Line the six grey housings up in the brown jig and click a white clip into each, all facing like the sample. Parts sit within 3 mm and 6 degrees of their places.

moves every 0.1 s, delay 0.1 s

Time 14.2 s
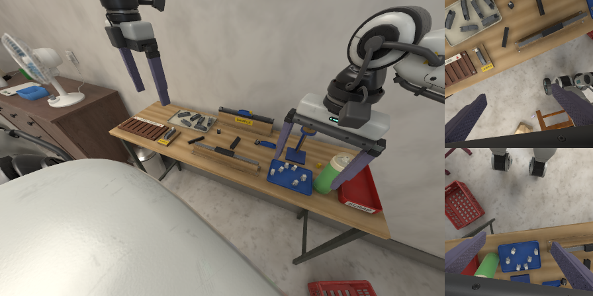C544 R551576308500600500425500566128e591520245 L448552360500600500575500434128e396497306 E540545

hold
E492501
E471503
E441506
E409508
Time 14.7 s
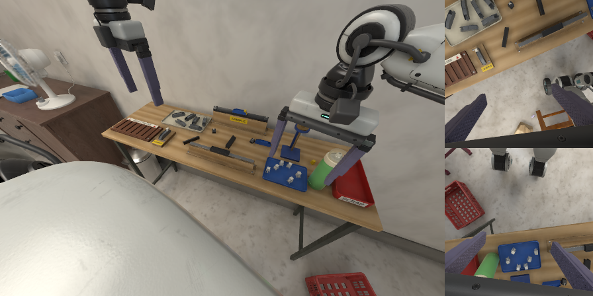C545 R546576311500600500421500561128e590520251 L439552356500600500579500439128e392496299 E537545

E381511
E361513
E350514
E350514
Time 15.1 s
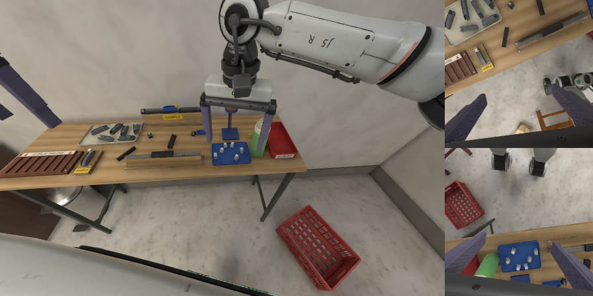C547 R500575324500600500401500514128e568519294 L386551311500600500599500486128e372496238 E507548

E360513
E380512
E409509
E444506
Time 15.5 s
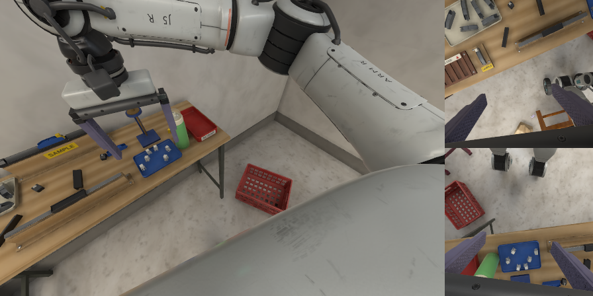C551 R448574310500600500410500456128e522518323 L361550235500600501590500544128e391495167 E473551

hold
hold
hold
hold
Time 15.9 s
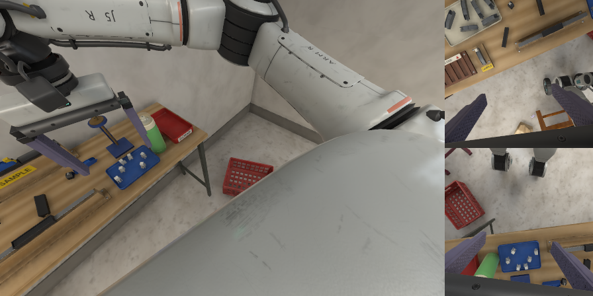C551 R438574302500600500417500444128e509518325 L362550216500600501583500556128e401494152 E465552

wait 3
B500500502
B500500508
B501500515
B501500521
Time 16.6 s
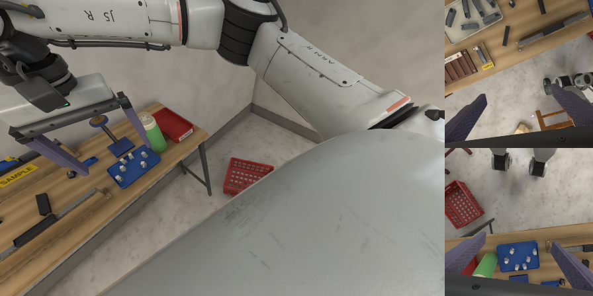C551 R438574302500600500417500444128e509518325 L362550215500600500583500556128e401494153 E465552

B501500527
L500500499 B502500533
R499500499 B502500540
B502500545
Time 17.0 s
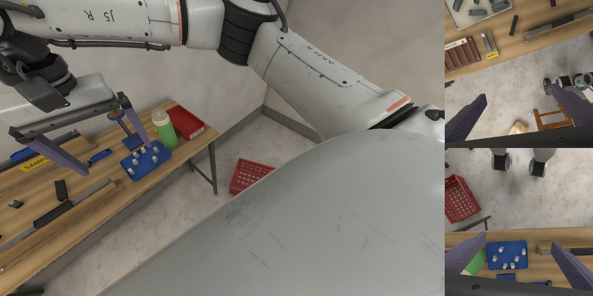C551 R438574302500600500417500444128e510518325 L362550215500600501583500556128e400494154 E465552

L500500499 B502500551
B503500556
B503500560
B503500564
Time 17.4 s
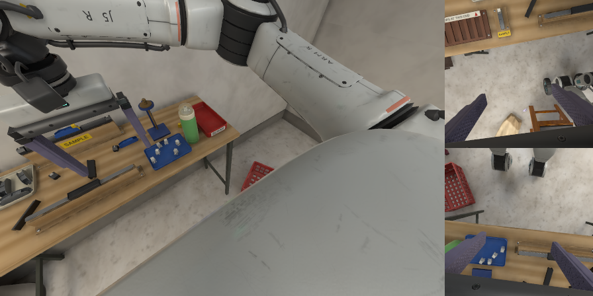C551 R438574302500600500417500444128e511518325 L362550215500600501583500556128e400495154 E465552

B503500569
L500500499 B504501573
B504501576
B504500578
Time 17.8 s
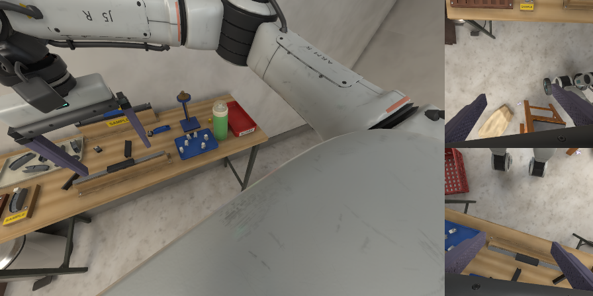C551 R438574302500600500417500444128e512518325 L362550215500600501583500556128e399495155 E465552

R500500499 B504500580
B504500582
B504500583
B504500584
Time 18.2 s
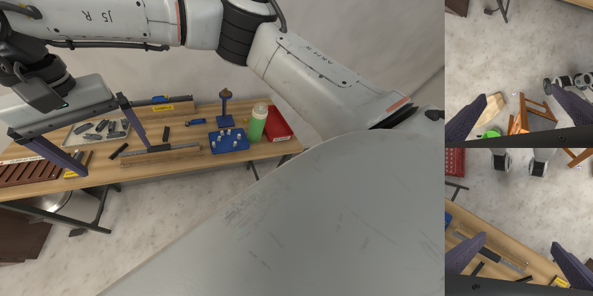C551 R438574302500600500417500444128e512518325 L362550215500600501583500556128e399495155 E465552

B504501584
B504501583
B504500582
B503500582
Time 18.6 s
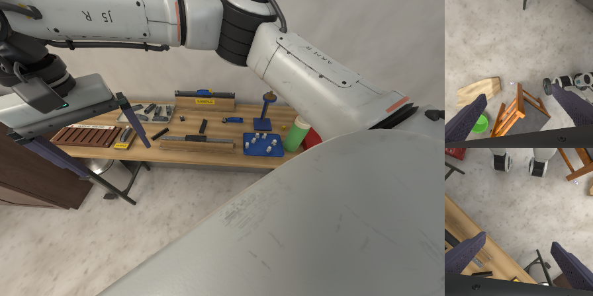C551 R438574302500600500417500444128e512518325 L362550215500600501583499556128e399495155 E465552

B503500580
B504501577
B504500574
B504500571
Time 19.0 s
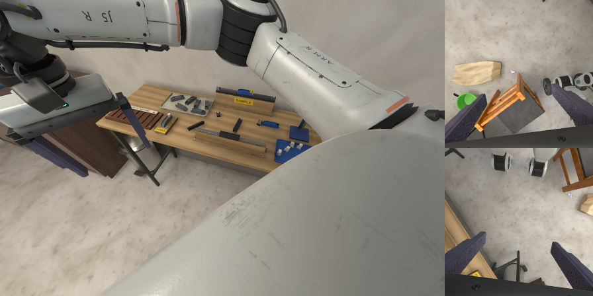C551 R438574302500600500417500444128e512518325 L362550215500600501583500556128e400495155 E465552

B503500567
B503501563
B503500558
B502500553
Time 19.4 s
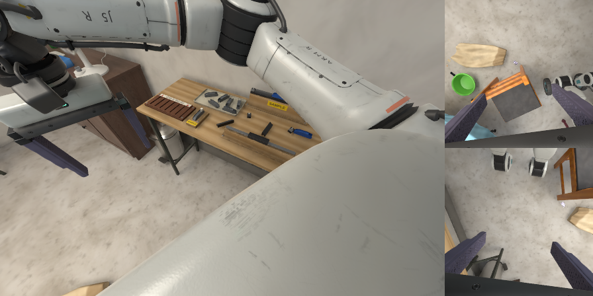C551 R438574302500600500417500444128e511518325 L362550215500600501583500556128e400495154 E465552

R501500501 B502500548
B502500543
L500500501 B502500537
B502500531
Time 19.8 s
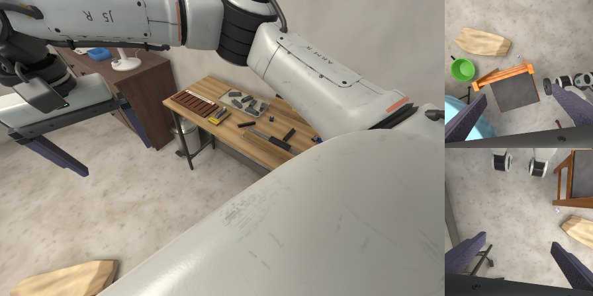C551 R438574302500600500417500444128e510518325 L362550215500600501583500556128e400495153 E465552

B501500525
B501500518
R501500501 L500500501 B500500511
B500500505
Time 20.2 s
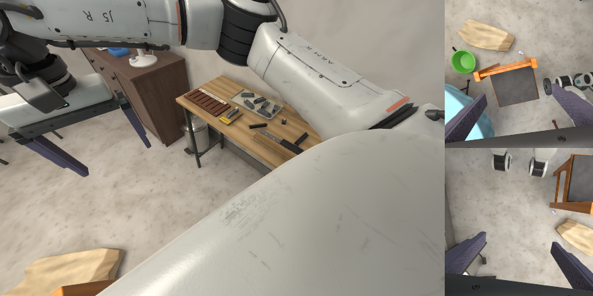C551 R438574302500600500417500444128e509518325 L362550215500600501583500556128e401495152 E465552

B504500501
B512500500
B521500500
B530500500
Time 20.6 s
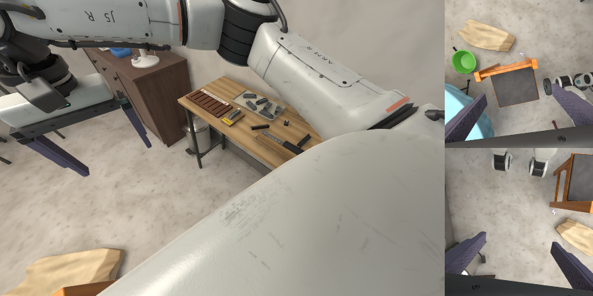C551 R438574302500600500417500444128e509518325 L362550216500600501583500556128e401494152 E465552

B539500500
B547500500
B554500500
B559500499
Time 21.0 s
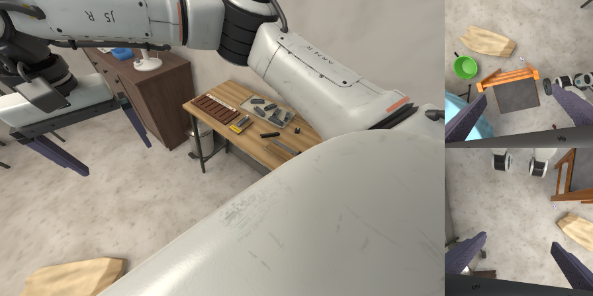C551 R438574302500600500417500444128e510518323 L362550215500600501583500556128e403494150 E465552

B563500499
R500500500 B566500500
B567500500
B568500500
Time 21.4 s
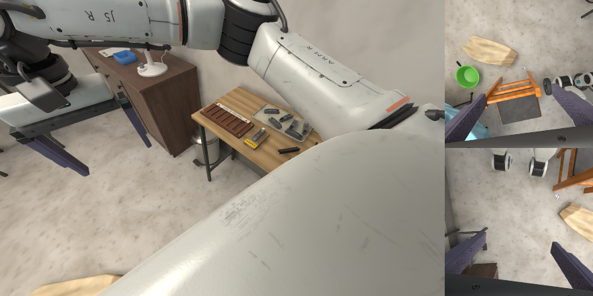C551 R438574302500600500417500444128e511518322 L362550215500600501583500556128e403494149 E465552

B567500500
B565500500
B561500499
B556500499
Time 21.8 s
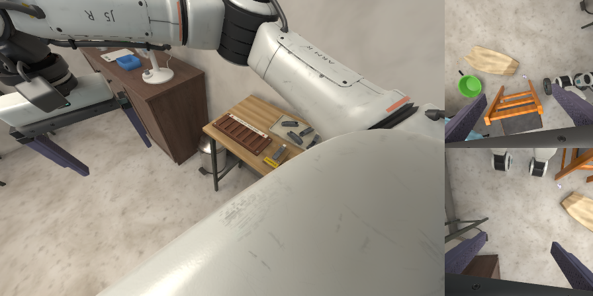C551 R438574302500600500417500444128e511518322 L362550215500600500583500556128e403494149 E465552

B549500500
B542500500
B535500500
B526500500
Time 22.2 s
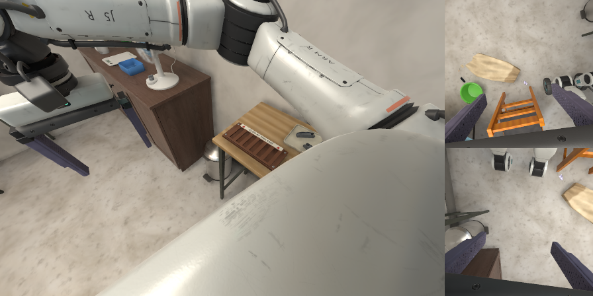C552 R438574302500600500417500444128e510518323 L362550215500600500583500556128e402494151 E465552

B517500500
B508500500
B502500497
B502500490
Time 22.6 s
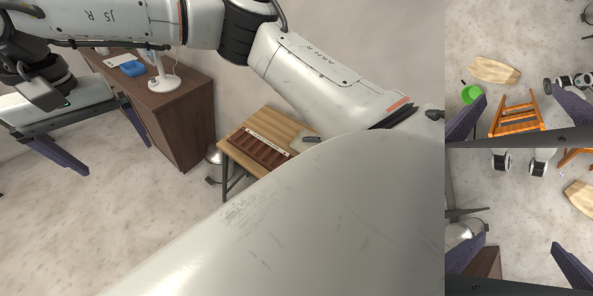C552 R438574302500600500417500444128e509518325 L362550215500600500583500556128e401494152 E465552

B505500481
B509500472
L500500502 B512500464
L500500502 B514499457
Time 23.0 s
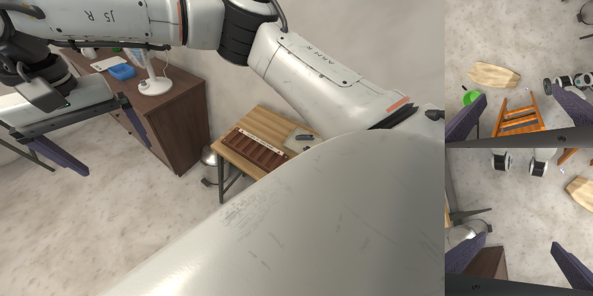C551 R438574302500600500417500444128e508518325 L362550216500600501583500556128e402494150 E465552

B515499450
R501500501 B517499443
B519499437
B521499432
